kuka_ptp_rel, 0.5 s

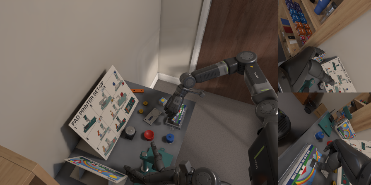R joints 55 84 -66 107 111 -47 -70, 411 -359 872, 24 -6 -97, 26 97 0, 28, tips 15 17 124, 15 76 126, 6 44 73, -10 41 65, -22 39 59. L joints 92 36 -66 126 -143 90 -13, 512 48 1199, 65 -72 -23, -65 -69 32, 96, tips 15 12 123, 21 -106 124, 4 -106 125, -13 -107 122, -28 -104 102. Torso joints 277. Base. Camera 447 338 1903, 13 -62 -77, -99 -16 -3

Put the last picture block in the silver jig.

R: PTP_REL {A1 5.33, A2 -1.88, A3 4.16, A4 -5.51, A5 1.55, A6 -12.57, A7 14.17}
R: SET_middle({middle_x 0.1, middle_y 0.2, middle_z 1.0})
R: SET_ring({ring_x 0.0, ring_y -0.7, ring_z 1.1})
